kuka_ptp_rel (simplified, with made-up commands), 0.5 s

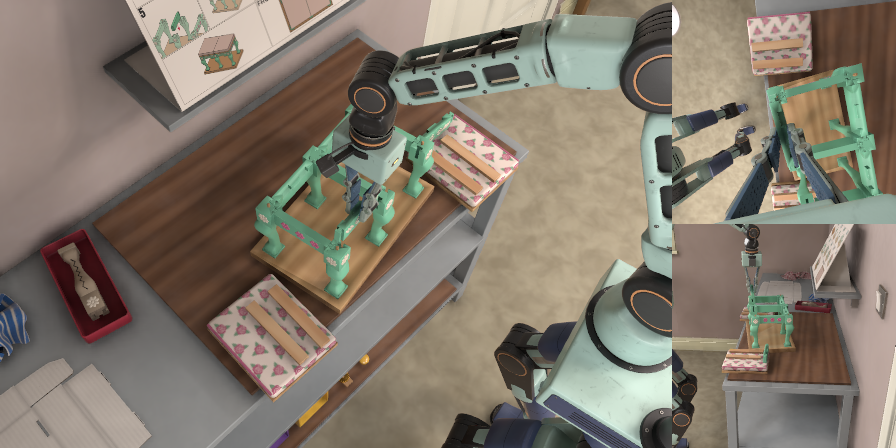R joints 12 23 24 102 -6 57 -76, 500 77 1026, 0 7 -100, 100 -1 0, 14. Torso joints 369. Base. Camera 204 609 1966, 28 -44 -85, -82 -57 2

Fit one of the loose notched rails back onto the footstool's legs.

PTP_REL {A1 1.03, A2 0.23, A3 -0.19, A4 1.28, A5 0.31, A6 -1.61, A7 -1.34}
GRIP(0.4)
